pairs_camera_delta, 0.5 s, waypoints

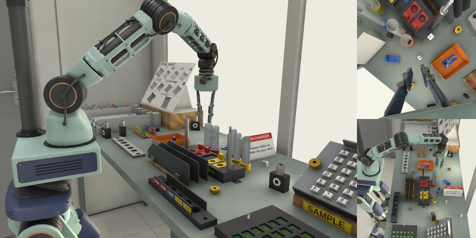R 114 -5 1218, -1 98 21, -100 0 -4, 27. Base. Camera 383, 0 -98 -21

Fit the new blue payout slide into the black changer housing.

position x=+129 y=+76 z=-29 rotation rx=-0.3 ry=+23.6 rz=+4.8 | base forward=+0 left=+0 turn_left=+0.0
